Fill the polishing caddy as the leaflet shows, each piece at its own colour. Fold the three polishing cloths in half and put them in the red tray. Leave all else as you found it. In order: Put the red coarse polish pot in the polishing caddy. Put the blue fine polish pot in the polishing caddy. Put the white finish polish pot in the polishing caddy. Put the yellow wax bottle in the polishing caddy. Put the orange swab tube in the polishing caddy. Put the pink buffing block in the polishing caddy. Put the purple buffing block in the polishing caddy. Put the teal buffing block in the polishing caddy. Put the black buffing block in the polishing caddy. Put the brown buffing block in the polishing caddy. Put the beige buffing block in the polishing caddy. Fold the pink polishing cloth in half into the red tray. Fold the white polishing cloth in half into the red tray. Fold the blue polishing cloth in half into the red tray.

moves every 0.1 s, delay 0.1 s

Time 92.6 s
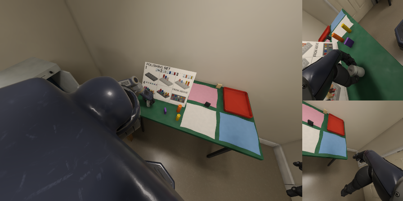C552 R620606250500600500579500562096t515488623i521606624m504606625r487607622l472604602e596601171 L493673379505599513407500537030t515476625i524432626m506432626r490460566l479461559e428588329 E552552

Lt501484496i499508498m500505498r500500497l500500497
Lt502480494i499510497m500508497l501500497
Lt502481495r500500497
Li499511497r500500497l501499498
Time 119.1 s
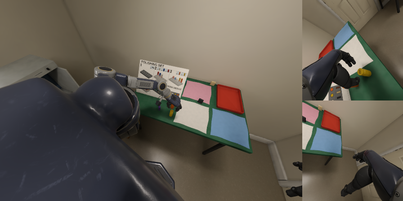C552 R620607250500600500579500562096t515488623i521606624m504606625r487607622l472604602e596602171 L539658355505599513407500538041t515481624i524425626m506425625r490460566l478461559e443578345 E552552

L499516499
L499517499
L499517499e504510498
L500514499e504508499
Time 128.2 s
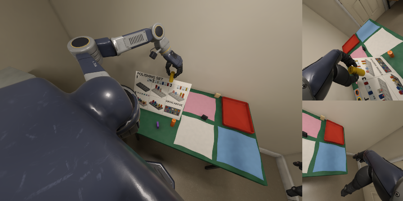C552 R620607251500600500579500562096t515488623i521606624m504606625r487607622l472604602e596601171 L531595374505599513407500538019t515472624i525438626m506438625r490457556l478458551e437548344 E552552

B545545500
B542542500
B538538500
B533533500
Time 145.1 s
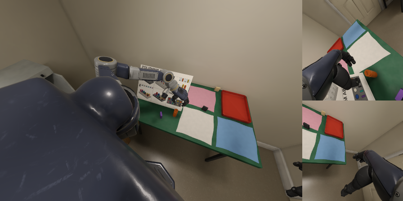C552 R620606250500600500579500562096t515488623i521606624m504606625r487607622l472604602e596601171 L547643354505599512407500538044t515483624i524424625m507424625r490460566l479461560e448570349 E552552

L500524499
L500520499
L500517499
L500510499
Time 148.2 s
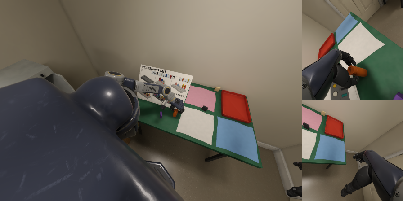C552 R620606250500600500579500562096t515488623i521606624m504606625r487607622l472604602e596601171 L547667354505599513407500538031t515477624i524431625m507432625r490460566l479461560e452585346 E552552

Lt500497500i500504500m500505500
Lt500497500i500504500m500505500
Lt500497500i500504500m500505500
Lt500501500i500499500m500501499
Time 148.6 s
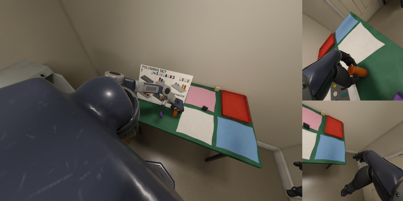C552 R620606250500600500579500562096t515488623i521606624m504606625r487607622l472604602e596601171 L547667354505599513407500538026t515476624i524435625m507436626r490460566l479461560e452585346 E552552

Lt501493499i499502500m499503499r500500499l500500499
Lt501486497i499504499m499505498r500500497l500500497
Lt502482496i499508498m499508497l501500497
Lt501484496r500500497
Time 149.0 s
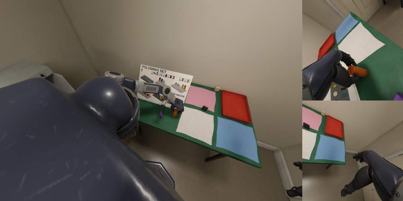C552 R620606250500600500579500562096t515488623i521606624m504606625r487607622l472604602e596601171 L547667354505599513407500538023t515473624i524435625m506436626r490460564l479461557e452585346 E552552

Lt501484495i499510497m500510496r500500497l501499497
hold
Lr500500497
Lr500500497l500500498
hold
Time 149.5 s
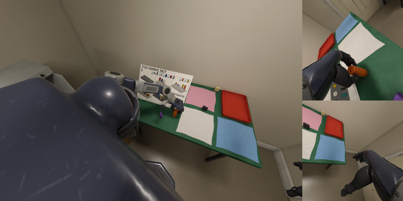C552 R620606250500600500579500562096t515488623i521606624m504606625r487607622l472604602e596601171 L547667354505599513407500538023t515474624i524436625m506437625r490460560l479460554e451585346 E552552

hold
Lt501483496r500499498l500499498
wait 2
L499499499r499499499l500499499
L499498499
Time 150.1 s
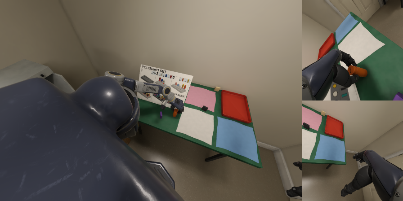C552 R620606250500600500579500562096t515488623i521606624m504606625r487607622l472604602e596601171 L547667354505599513407500538023t515474624i524436625m506437625r490459557l479459551e451585346 E552552

L499497499
L500495500r500498499
L500494500
L499492499
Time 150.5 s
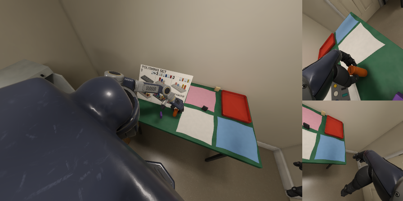C552 R620606250500600500579500562096t515488623i521606624m504606625r487607622l472604602e596601171 L547666354505599513407500538023t515474624i524436625m506437625r490458556l478458551e451585346 E552552

L499491498
L500489499e500491503
L500488500
L499487500
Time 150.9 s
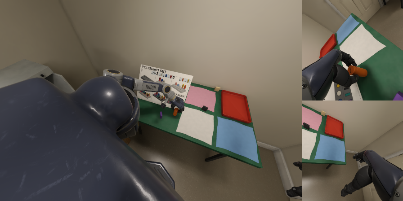C552 R620606250500600500579500562096t515488623i521606624m504606625r487607622l472604602e596601171 L547662354505599513407500538023t515474624i524436625m506437625r490457556l478458551e451581347 E552552

L498486501
L498484503
L499484503
L499483503
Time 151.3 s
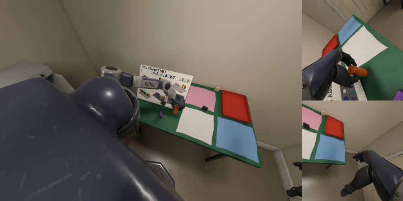C552 R620606250500600500579500562096t515488623i521606624m504606625r487607622l472604602e596601171 L546656355505599513407500538023t515474624i524436625m506437625r490457556l478458551e449579348 E552552

L498482503e499487503
L498481503
L498479503
L498477504
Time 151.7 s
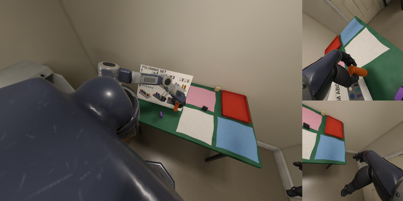C552 R620606250500600500579500562096t515488623i521606624m504606625r487607622l472604602e596601171 L546649357505599513407500538023t515474624i524436625m506437625r490457556l478458551e448574348 E552552

L498476504
L499474504
L498474504e499484502
L498473505
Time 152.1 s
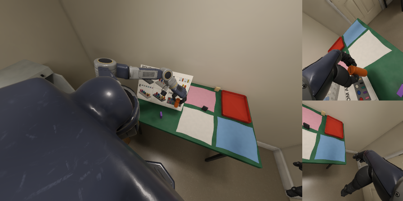C552 R620606250500600500579500562096t515488623i521606624m504606625r487607622l472604602e596601171 L546638359506599513407500538023t515474624i524436625m506437625r490457556l478458551e446569349 E552552

L498471505
L498471505
L498472505e501486501
L498472505e501485501
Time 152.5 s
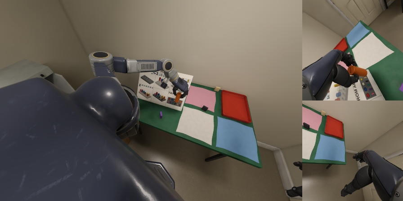C552 R620606250500600500579500562096t515488623i521606624m504606625r487607622l472604602e596601171 L545626361505599513407500538023t515474624i524436625m506437625r490457556l478458551e445562349 E552552

L498472504e501487500
L498473504t500483495m500508497e501487500
L498474505
L498476504
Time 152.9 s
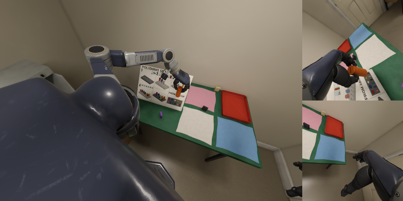C552 R620606250500600500579500562096t515488623i521606624m504606625r487607622l472604602e596601171 L544612364505599513407500538023t515474624i524436625m506437625r490457556l478458551e445554348 E552552

L498477504
L498478503
L498480503e502488500
L498482503
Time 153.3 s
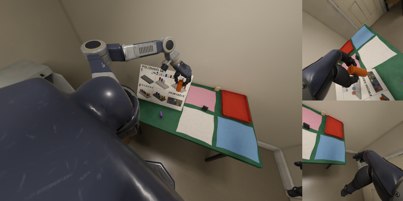C552 R620606250500600500579500562096t515488623i521606624m504606625r487607622l472604602e596601171 L544602366506599513407500538023t514474624i524436625m507437625r490457556l478458551e444550348 E552552

L499483502
L499484502
L499485502
L499485502
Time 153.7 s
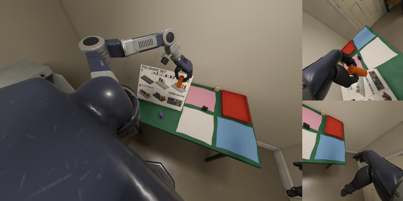C552 R620606250500600500579500562096t515488623i521606624m504606625r487607622l472604602e596601171 L543596368505599513407500538023t514474624i524436625m507437625r490457556l478458551e445548348 E552552

L498489501
L499494500
hold
hold
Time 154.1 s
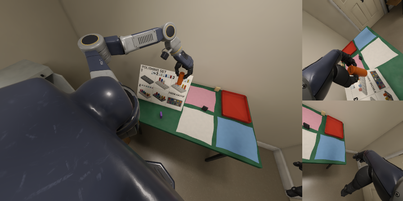C552 R620606250500600500579500562096t515488623i521606624m504606625r487607622l472604602e596601171 L543592368505599513407500538023t514474624i524436625m507437625r490457556l478458551e445547348 E552552

Lt502483496
hold
hold
L499500498
hold
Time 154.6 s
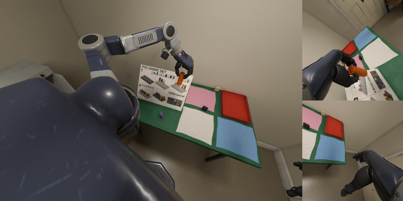C552 R620606250500600500579500562096t515488623i521606624m504606625r487607622l472604602e596601171 L543592368505599513407500538023t515474624i524436625m507437625r490457556l478458551e445547348 E552552

L499500499
hold
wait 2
B505504500
B513511500
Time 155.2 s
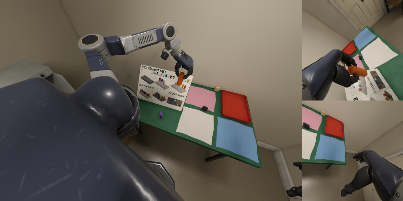C552 R620606250500600500579500562096t515488623i521606624m504606625r487607622l472604602e596601172 L543593368505599513407500538023t515474624i524436625m507437625r490457556l478458551e445547349 E552552

B521519499
B529525499
B537532500
B542537500
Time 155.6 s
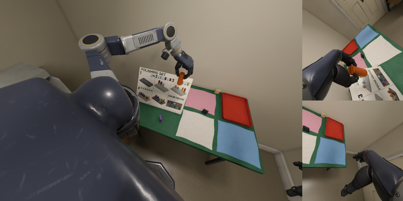C552 R620606251500600500579500562096t515488623i521606624m504606625r487607622l472604602e597601175 L543592369505599513407500538023t515474624i524436625m507437625r490457556l478458551e446547352 E552552

Lt503483495i498509497 B546540499
B548541499
B548542499
B547541499
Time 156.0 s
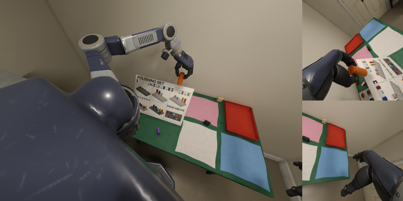C552 R620606250500600500579500562096t515488623i521606624m504606625r487607622l472604602e596601174 L543593368505599513407500538023t516474624i524436625m507437625r490457556l478458551e446547351 E552552

Lt501485496i498508498m500507498 B545538499
Lt501488497i498507498m500506498 B540534499
B534529499
Lt500488497i499507498 B527523500
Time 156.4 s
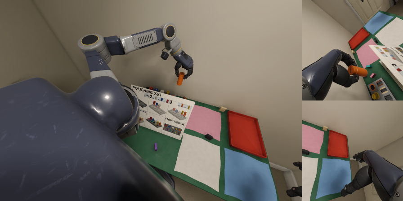C553 R619606250500600500579500562096t515488623i521606624m504606625r487607622l472604602e596601171 L543593368505599512407500538023t516474624i523435625m507437626r490457556l478458551e445547349 E552552

B519517500
B510509500
hold
hold
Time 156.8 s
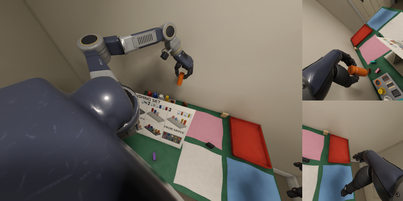C553 R619606249500600500579500562096t515488623i521606624m504606625r487607622l472604602e595601169 L543593367505599512407500538023t515474624i523435625m507437626r490457556l478458551e444547346 E552552

hold
hold
hold
hold
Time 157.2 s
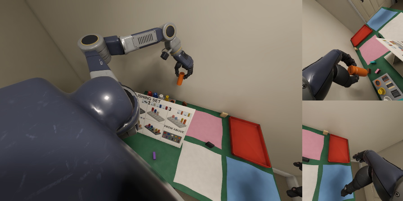C552 R620606250500600500579500562096t515488623i521606624m504606625r487607622l472604602e596601172 L543592368505599513407500538023t515474624i523435625m507437626r490457556l478458551e445547349 E552552

hold
hold
hold
hold
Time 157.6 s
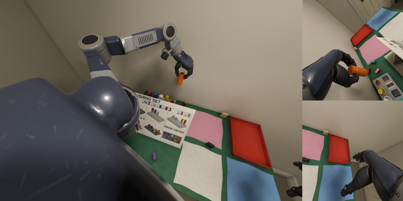C552 R620606250500600500579500562096t515488623i521606624m504606625r487607622l472604602e596601170 L543593368505599513407500538023t515474624i523435625m507437626r490457556l478458551e445547348 E552552

L500505502500499500500
L500510504500498500500
L500512505500498500500
L500512505500498499500
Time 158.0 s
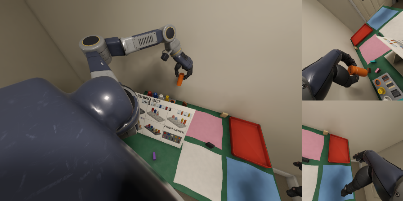C552 R620606250500600500579500562096t515488623i521606624m504606625r487607622l472604602e596601171 L543596369505599513407500536023t515474624i523435625m507437626r490457556l478458551e445549348 E552552

L500514504500498499500
L500515505501497500500
L501516506501497500500e501506501
L501517506500497499500e501507501
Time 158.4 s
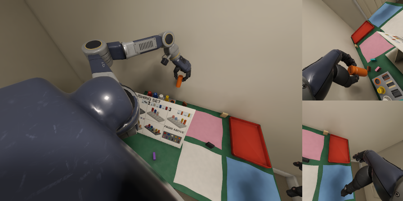C552 R620606250500600500579500562096t515488623i521606624m504606625r487607622l472604602e596601171 L543601372505599513406501533023t515474624i523435625m507437626r490457556l478458551e445552349 E552552

L500519507500496499500e501509501
L500521507500496499500e501511501
L500522506500496499500e501512501
L500524506501496500500e503511501
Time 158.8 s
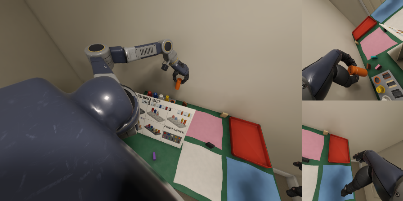C552 R620606250500600500579500562096t515488623i521606624m504606625r487607622l472604602e596601171 L544610375506599513404502528023t515474624i523435625m507437626r490457556l478458551e446556349 E552552

L501524506e503513501
L501524506500499500500t499488497e506515502
L500524505e505516501
L500524505e505514501
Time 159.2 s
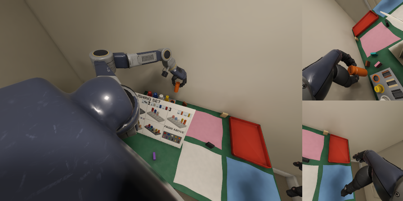C552 R620606250500600500579500562096t515488623i521606624m504606625r487607622l472604602e596601171 L544621378505599513403502524023t515474624i523435625m507437626r490457556l478458551e447562350 E552552

L500523505
L500522504
L500520503
L500519503t501487496
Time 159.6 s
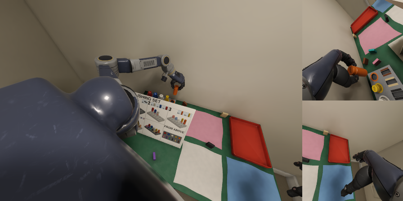C552 R620606250500600500579500562096t515488623i521606624m504606625r487607622l472604602e596601171 L545633381505599513403502524023t514474624i523435625m507437626r490457556l478458551e449570350 E552552

L500518502m500507497
L500516502t501486496e505507500
L500515502
L500514501t501485497i499507498
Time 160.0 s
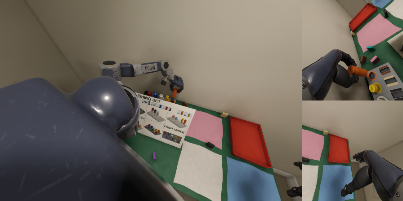C552 R620606250500600500579500562096t515488623i521606624m504606625r487607622l472604602e596601171 L545641383505599513403502524023t514474624i523435625m507437626r490457556l478458551e451574349 E552552

L500513500m499508497
L499510501
L499506500t501484496i499508498
hold
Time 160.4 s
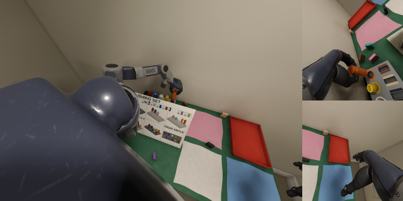C552 R620606250500600500579500562096t515488623i521606624m504606625r487607622l472604602e596601171 L545646383505599513403502524023t514474624i523435625m506437626r490457556l478458551e452577349 E552552

hold
hold
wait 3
L500498500
hold
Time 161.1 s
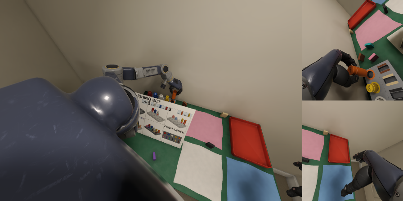C552 R620606250500600500579500562096t515488623i521606624m504606625r487607622l472604602e596601171 L545646383505599513403502524023t514474624i524436625m506437626r490457556l478458551e452577349 E552552

L500499499
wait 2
L499503499
L499506499
L499509499
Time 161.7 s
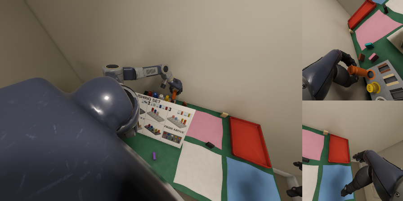C552 R620606250500600500579500562096t515488623i521606624m504606625r487607622l472604602e596601171 L545647384505599513403502524023t514474624i524436625m506437626r490457556l478458551e453578349 E552552

L500511498
L500512499t502484496
L499513499e505505500
L499513499
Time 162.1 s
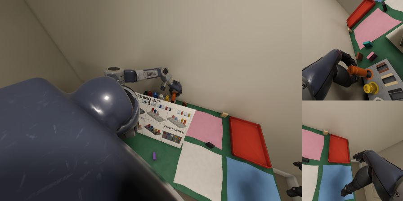C552 R620606250500600500579500562096t515488623i521606624m504606625r487607622l472604602e596601171 L545653384505599513403502524023t514474624i524436625m506437626r490457556l478458551e454581348 E552552

L499511499500500501500
L500509499
L500507499
L499503499
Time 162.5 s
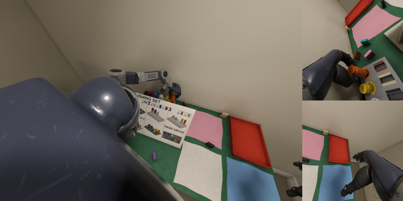C552 R620606250500600500579500562096t515488623i521606624m504606625r487607622l472604602e596601171 L545657383504599513403501524023t515474624i524436625m506437626r490457556l478458551e455583348 E552552

L499500499
hold
hold
L500500499
L500501499
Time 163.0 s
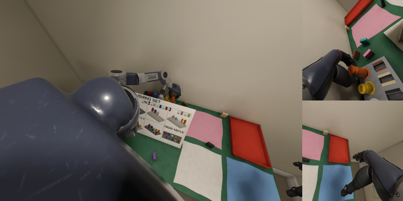C552 R620606250500600500579500562096t515488623i521606624m504606625r487607622l472604602e596601171 L545659383504599513403501524023t515474624i524436625m506437626r490457556l478458551e456584348 E552552

L500502499
L499503499
L499503499
L499503499
